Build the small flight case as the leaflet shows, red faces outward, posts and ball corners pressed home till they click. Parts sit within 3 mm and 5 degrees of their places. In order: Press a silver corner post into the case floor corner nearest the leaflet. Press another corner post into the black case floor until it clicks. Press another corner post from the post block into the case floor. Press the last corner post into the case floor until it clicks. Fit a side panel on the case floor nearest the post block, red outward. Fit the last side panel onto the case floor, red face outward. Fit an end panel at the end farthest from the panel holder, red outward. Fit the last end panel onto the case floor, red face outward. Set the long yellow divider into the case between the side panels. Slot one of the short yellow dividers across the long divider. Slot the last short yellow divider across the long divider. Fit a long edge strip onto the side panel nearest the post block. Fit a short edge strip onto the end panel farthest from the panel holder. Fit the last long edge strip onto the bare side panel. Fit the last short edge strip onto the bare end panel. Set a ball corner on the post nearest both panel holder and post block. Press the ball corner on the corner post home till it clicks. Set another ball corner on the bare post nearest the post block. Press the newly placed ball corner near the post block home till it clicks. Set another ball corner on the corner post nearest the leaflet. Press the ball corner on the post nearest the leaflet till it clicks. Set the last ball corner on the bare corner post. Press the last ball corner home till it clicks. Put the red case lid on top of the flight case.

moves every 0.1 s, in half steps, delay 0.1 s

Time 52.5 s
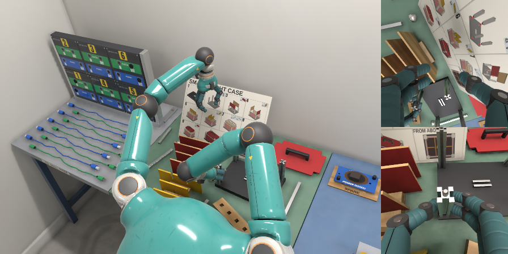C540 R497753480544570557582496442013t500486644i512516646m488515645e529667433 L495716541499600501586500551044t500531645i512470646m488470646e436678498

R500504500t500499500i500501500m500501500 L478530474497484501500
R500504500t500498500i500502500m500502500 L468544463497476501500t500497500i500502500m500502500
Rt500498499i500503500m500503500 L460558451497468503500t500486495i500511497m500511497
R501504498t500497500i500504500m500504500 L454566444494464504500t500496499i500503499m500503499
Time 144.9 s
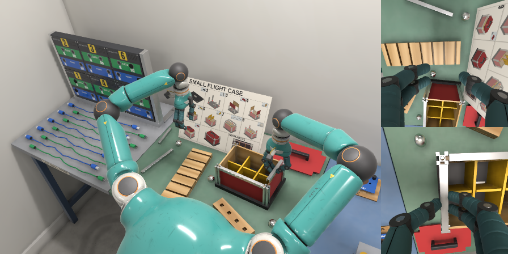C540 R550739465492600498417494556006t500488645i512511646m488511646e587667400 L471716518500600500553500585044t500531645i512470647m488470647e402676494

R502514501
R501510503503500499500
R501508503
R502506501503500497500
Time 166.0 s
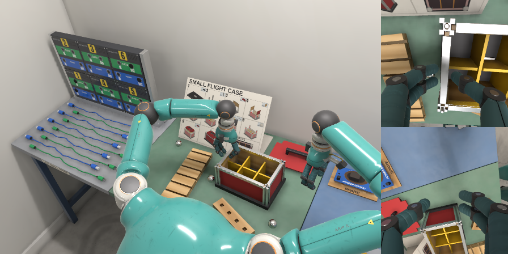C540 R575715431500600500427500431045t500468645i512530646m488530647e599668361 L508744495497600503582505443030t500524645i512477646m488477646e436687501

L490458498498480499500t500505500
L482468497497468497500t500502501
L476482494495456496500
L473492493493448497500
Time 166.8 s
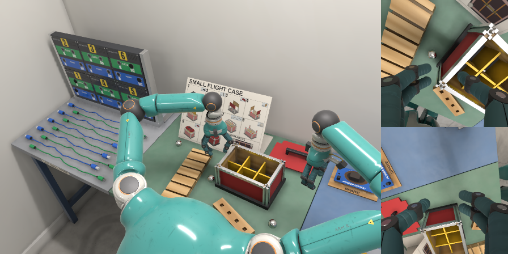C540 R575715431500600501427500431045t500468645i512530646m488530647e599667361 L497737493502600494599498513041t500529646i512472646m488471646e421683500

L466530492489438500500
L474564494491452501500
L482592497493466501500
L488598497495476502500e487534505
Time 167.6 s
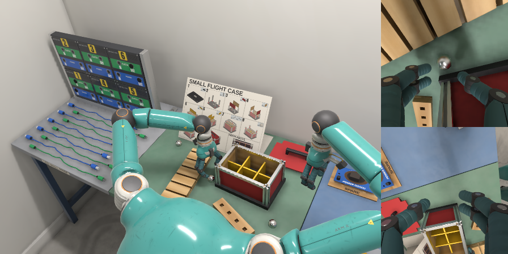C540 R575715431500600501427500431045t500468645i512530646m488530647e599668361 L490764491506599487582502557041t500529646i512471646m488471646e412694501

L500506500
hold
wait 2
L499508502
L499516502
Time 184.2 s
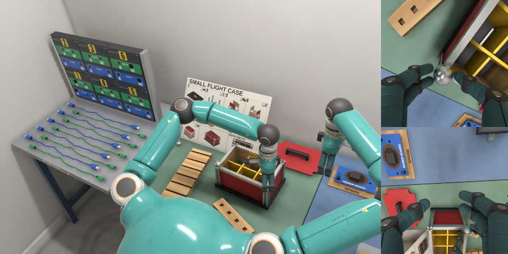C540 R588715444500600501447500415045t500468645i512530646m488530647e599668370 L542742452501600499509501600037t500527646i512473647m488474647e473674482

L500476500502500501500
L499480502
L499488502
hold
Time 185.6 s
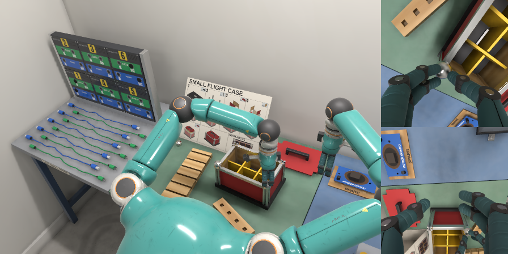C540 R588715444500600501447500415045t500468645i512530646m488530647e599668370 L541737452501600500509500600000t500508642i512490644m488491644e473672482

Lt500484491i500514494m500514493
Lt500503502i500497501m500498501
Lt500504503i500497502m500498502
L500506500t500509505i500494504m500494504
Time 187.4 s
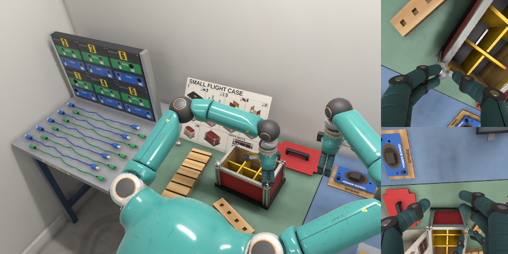C540 R588715444500600500448500415045t500468645i512530646m488530647e599668370 L541739452500600499509501600042t500528646i512470649m488468649e472672482

L466464536501498498500i500504498m500506499e456476517
L445482559500496500500t500499500i500512498m500515499e435486531
L434492576500496500500i500511499e420498541
L426494584498496499500e410500540
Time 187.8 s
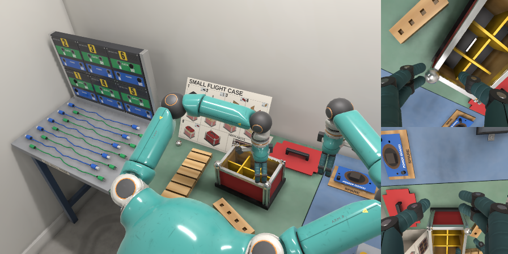C540 R588715444500600501447501415045t500468645i512530646m488530647e599669370 L532733462500600500507500600046t500530646i512467647m488467647e459670488

L421494586497496501500m500503500
L419496585499496502500
L420498588500494500500
L422498589500494500500
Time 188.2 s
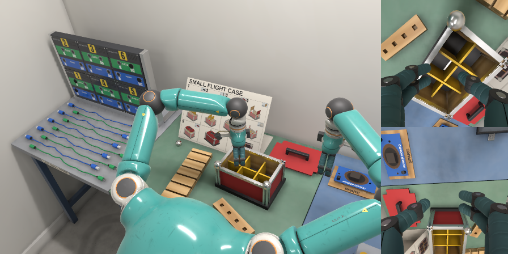C540 R588715444500600501447501415045t500468645i512530646m488530647e599668370 L515732481501600499504501600042t500530646i512471647m488471647e438671495

L420498588499496502500
L421498586499496502500
L423502587500496500500e428512501
L423506587500496500500e434510497
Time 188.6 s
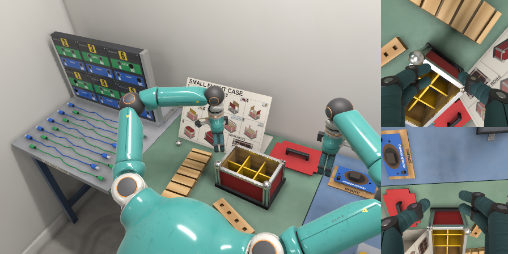C540 R588715444500600501447501415045t500468645i512530646m488530647e599668370 L497731501500600498500502600042t500530646i512471647m488471647e420674497

L421514586499494502500e441512495
L423526585
L427538582502496501500
L428550579502496501500
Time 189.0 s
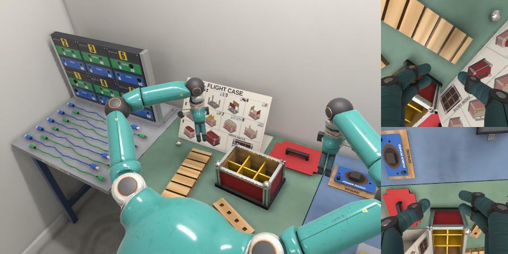C540 R588715444500600501447501415045t500468645i512530646m488530647e599668370 L480736521500600498497502600042t500530646i512471647m488471647e408678496

L433562574500496500500
L436570571500496500500
L439574568500496500500
L440576566500496500500
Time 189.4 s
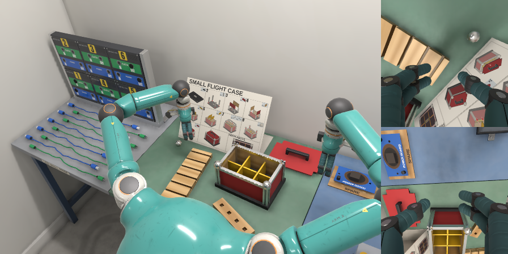C540 R588715444500600501447501415045t500468645i512530646m488530647e599668370 L465750537500600497494503600042t500530646i512471647m488471647e403686497

L448568558
L457556547502498501500e502520505
L471540533502498501500e505512504
L483522519
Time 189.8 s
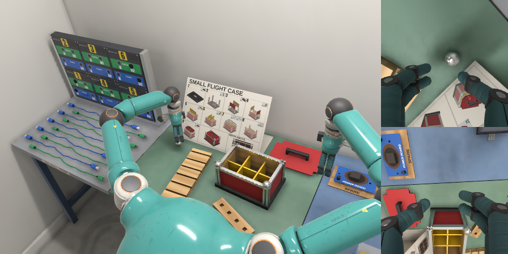C540 R588715444500600501447501415045t500468645i512530646m488530647e599668370 L454764549500600497492503600042t500530646i512471647m488471647e403691498

L492510510
hold
L500500500
hold
L500502500
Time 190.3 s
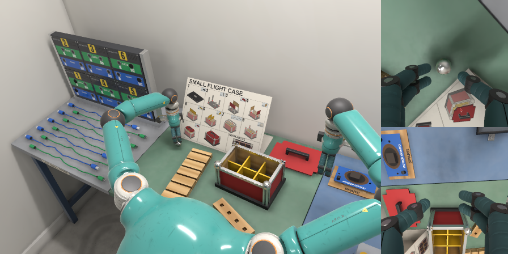C540 R588715444500600501447500415045t500468645i512530646m488530647e599668370 L452766551500600497491502600042t500530646i512471647m488471647e403691498

L501508498
L501516498
L501526498
L500534500
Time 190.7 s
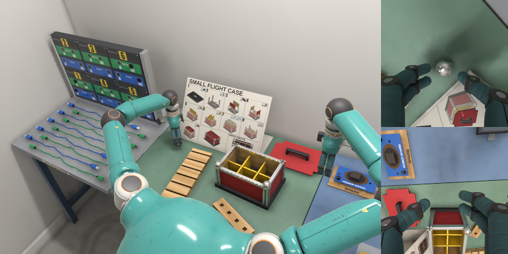C540 R588715444500600501447501415045t500468645i512530646m488530647e599668370 L452769550500600498491502600042t500530646i512471647m488471647e403693498

L500532500
L500520500
L500510500
L500504500
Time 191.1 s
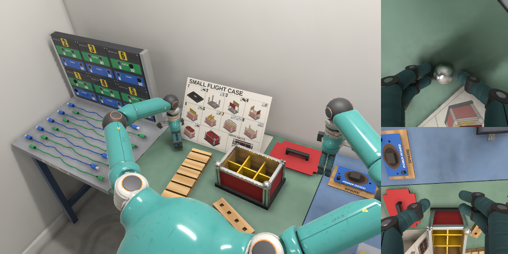C540 R588715444500600501447501415045t500468645i512530646m488530647e599668370 L452774550500600498491502600041t500530646i512471647m488471647e404695499

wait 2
Lt500495500i500505500m500505500
hold
Lt500495500i500505500m500505500
Lt500495500i500505500m500505500
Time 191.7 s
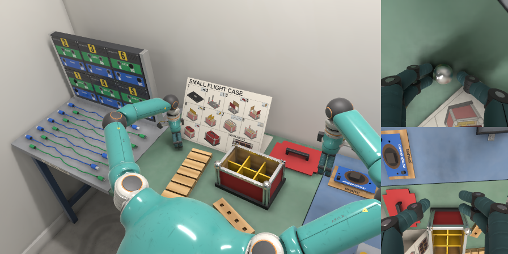C540 R588715444500600501447500415045t500468645i512530646m488530647e599668370 L452774551500600498491502600034t500526646i512475647m488475647e404695499

Lt500495500i500505500m500505500
Lt500495500i500505500m500505500
Lt500495500i500506500m500505500
Lt500498500i500501500m500501500
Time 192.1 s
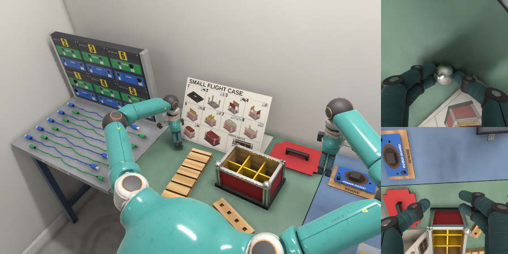C540 R588715444500600501447500415045t500468645i512530646m488530647e599668370 L452774551500600498491502600026t500523646i512480647m488480647e404695499

Lt500491497i500506498m500506498
Lt500483493i500512495m500512495
Lt500478490i500517493m500516493
Lm500516494
L501494498t500479491m500516494
L501484498i500517494
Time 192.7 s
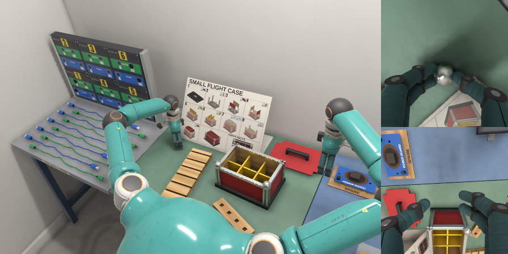C540 R588715444500600501447500415045t500468645i512530646m488530647e599668370 L452774550499600498491502600022t500521645i512481646m488481646e404695499

L508466497500502500500
L519452491500506500500
L534436482500510500500
L546422472500514500500
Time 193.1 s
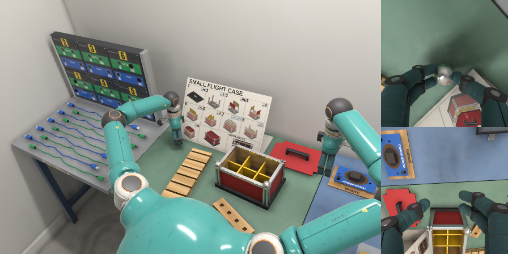C540 R588715444500600501447500415045t500468645i512530646m488530647e599668370 L455766549499600498495502600022t500521645i512481646m488481646e404691498

L555414467500516500500
L560414464500518500500e527460498
L568422461500520500500e535462499
L577434454500524500500
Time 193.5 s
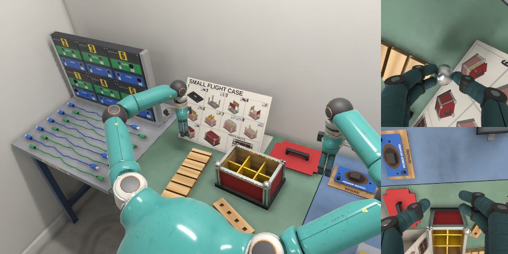C540 R588715444500600501447500415045t500468645i512530646m488530647e599668370 L468747541499600498507502600022t500521645i512481646m488481646e409683498

L582456449497526501500
L589476446498528499500
L592490445500528500500
L593496443500528500500
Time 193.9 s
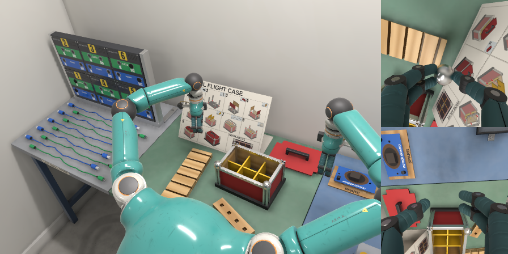C540 R588715444500600501447500415045t500468645i512530646m488530647e599668370 L487739530499600498527502596022t500521645i512481646m488481646e421680499

L595500444500528500500
L594500446500528500500
L586500449500526500500e568494492
L576500453499522497500
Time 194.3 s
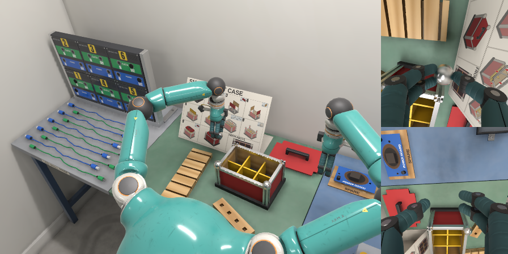C540 R588715444500600501447500415045t500468645i512530646m488530647e599668370 L507738517498600498547503588022t500521645i512481646m488481646e438680499

L558500465499516497500
L535500478500512500500
L517500490500506500500
hold
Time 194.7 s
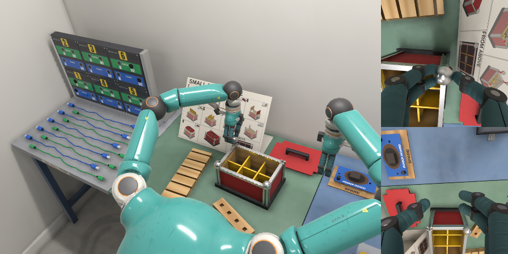C540 R588715444500600501447500415045t500468645i512530646m488530647e599668370 L518738510498600498557503582022t500521645i512481646m488481646e446680497

hold
L500500500
hold
L500506500502500501500
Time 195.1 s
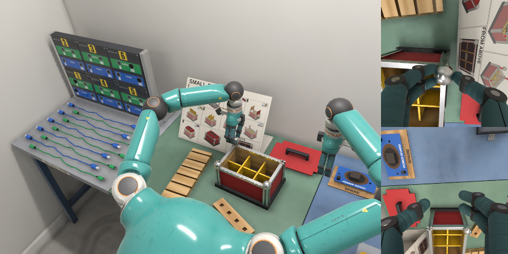C540 R588715444500600501447500415045t500468645i512530646m488530647e599668370 L519738510498600498557503582022t500521645i512481646m488481646e446680497

L500514500503500503500
L498520499
L498520499
L500514500
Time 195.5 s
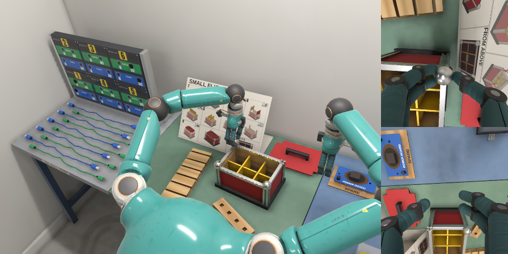C540 R588715444500600501447500415045t500468645i512530646m488530647e599668370 L519742510497600499557502582022t500521645i512481646m488481646e447682497

L500506500
hold
L500502500
hold
Lt500489496i500509497m500508497
L500504500t500501500i500501500m500501500
Lt500502500i500499500m500499500
L500502500t500502500i500497500m500497500
Lt500503500i500496500m500496500
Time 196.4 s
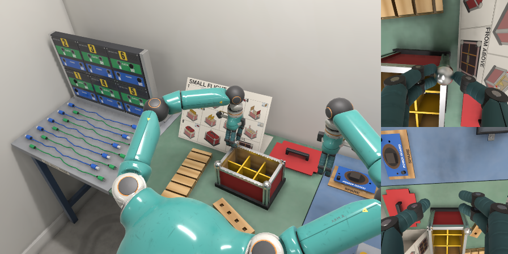C540 R588715444500600501447501415045t500468645i512530646m488530647e599668370 L519743510497600499557502582026t500523645i512479647m488480646e447682498

L502500501t500505500i500493500m500493500
L500492500t500505500
L500482500t500503500
L500478500501500498500i500499500
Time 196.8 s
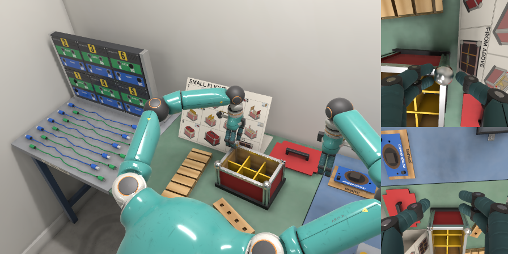C540 R588715444500600501447500415045t500468645i512530646m488530647e599668370 L519742510497600499557502582037t500528645i512473647m488474646e447681497

L501478503502500494500
L501482503
L499490502501500498500
L500498500
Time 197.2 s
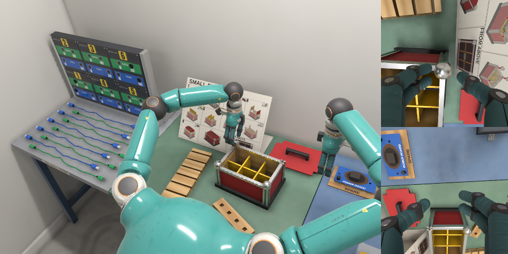C540 R588715444500600501447501415045t500468645i512530646m488530647e599668370 L519738511500600500557500582038t500528645i512473647m488473646e445680497

hold
hold
Lt500492500i500509500m500508500
Lt500489500i500512500m500511500
Lt500489500i500512500m500511500
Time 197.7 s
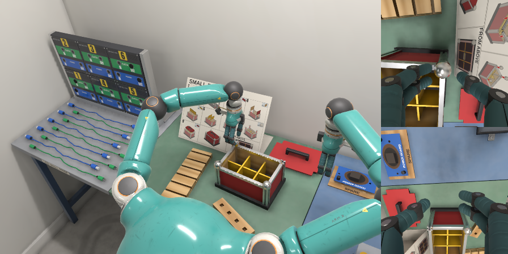C540 R588715444500600501447500415045t500468645i512530646m488530647e599668370 L519738511500600500557500582032t500525645i512476647m488476646e445680497

Lt500489500i500511500m500512500
Lt500492497i500507497m500506498
Lt500498500i500503500m500502500
Lt500495499i500505499m500504499
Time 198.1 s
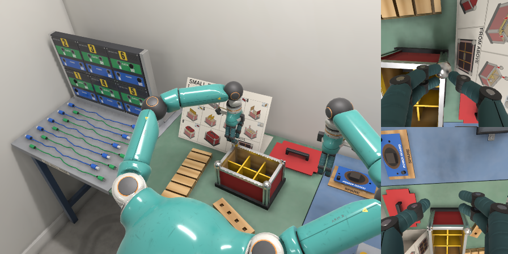C540 R588715444500600501447500415045t500468645i512530646m488530647e599668370 L519738511500600500557500582007t500512644i512489646m488487646e445680497

Lt500485494i500512496m500512496
Lt500500501i500501500m500501500
Lt500492496i500508497m500507497
L500504500t500507504i500495503m500496503
